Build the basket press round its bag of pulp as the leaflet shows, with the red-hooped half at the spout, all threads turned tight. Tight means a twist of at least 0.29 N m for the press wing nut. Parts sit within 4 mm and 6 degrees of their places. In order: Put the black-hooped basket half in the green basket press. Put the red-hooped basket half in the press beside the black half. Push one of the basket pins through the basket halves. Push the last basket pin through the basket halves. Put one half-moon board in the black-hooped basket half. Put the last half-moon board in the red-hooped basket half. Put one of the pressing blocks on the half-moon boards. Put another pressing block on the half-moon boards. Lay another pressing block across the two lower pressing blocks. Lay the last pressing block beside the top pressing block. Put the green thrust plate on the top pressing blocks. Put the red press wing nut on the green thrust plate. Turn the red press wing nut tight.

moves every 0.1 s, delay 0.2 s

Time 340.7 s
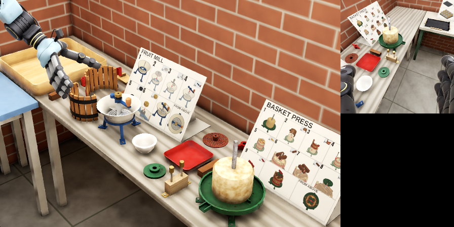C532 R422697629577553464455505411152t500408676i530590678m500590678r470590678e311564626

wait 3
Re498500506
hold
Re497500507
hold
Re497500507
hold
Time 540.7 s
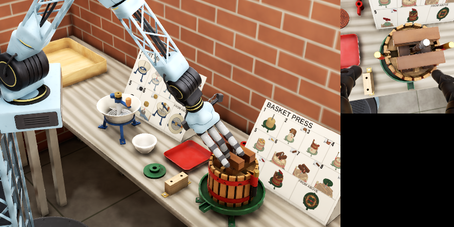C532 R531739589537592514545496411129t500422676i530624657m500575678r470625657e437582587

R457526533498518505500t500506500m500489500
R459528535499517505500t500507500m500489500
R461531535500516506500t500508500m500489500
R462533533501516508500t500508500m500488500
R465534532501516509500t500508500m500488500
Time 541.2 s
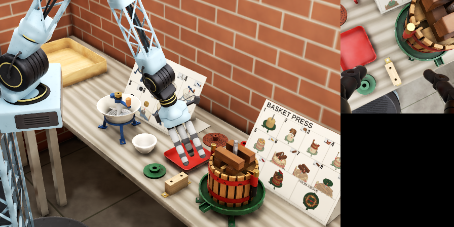C532 R510752606532595503517497401104t500431676i530624657m500558678r470625657e441580603

R468534531501515510500t500509499m500488495
R470534528501514511500t500509500m500489490
R474533524502514512500t500509499m500489485
R477533523502513512500t500509500m500496493
R479532520502512512500t500509499m500496493
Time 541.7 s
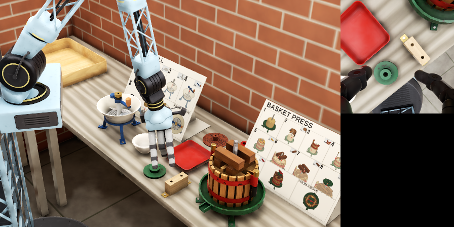C532 R494769621516599499490501400074t500442676i530624657m500539669r470625657e454588623

R482530517501511511500t500510494m500498496
R486527513501509508500t500511489
R493523508500505505500t500512485
R497516502t500510494i500499501m500495498r500499501
R499508501t500499500i500501500m500501500r500499500
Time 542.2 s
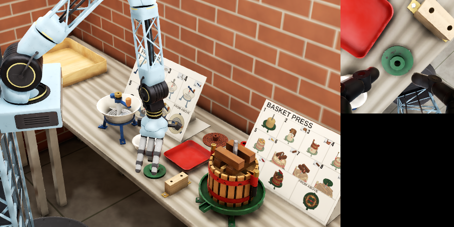C532 R486783628500600500473500404053t500458667i530624657m500535661r470625657e465600639

Rt500499499
Rt500500495r500501499
Rt500502495r500505496
R500501500r500505496
R499509500
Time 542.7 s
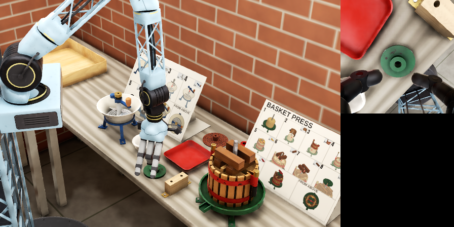C532 R486785629500600500473500404050t500463660i530624658m500536661r470622660e467602638

R499519499
R500527499
R500530499
R499527500
R499520500
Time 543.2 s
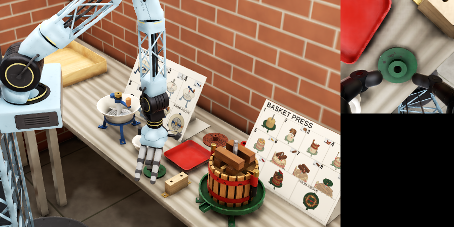C532 R485795628499600500473500404050t500463660i530623658m500536661r470623658e475610630

R501511500501500499500
hold
hold
R500501500m500500501
Rt500499500
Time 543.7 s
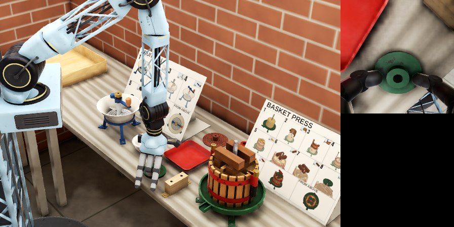C532 R485800628500600500473500404049t500463659i530623658m500536661r470623658e479616622

Rt500502499m500496499
R500502500t500505499m500495499
hold
Rm500495500
Rm500495501
Rt500505500
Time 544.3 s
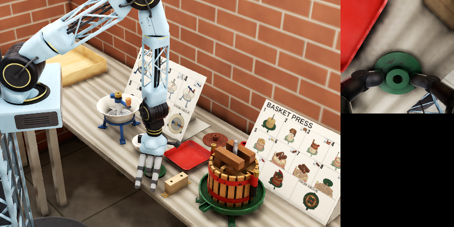C532 R485800628500600500473500404041t500466658i530623658m500531660r470623658e479616622

Rt500506500m500501500
Rt500505500
Rt500501499i500501499m500495499r500501499
Rt500505497i500498502m500485495r500498502
Rt500510495i500494505m500477490r500494505
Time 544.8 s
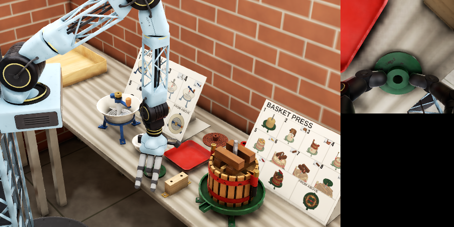C532 R485800628500600500473500404036t500471658i530623658m500530660r470623658e479616622

Rt500512494i500491507m500477489r500491507
Rt500514494i500491507m500477489r500490507
Ri500493505r500493505
Ri500497502
Rr500501499
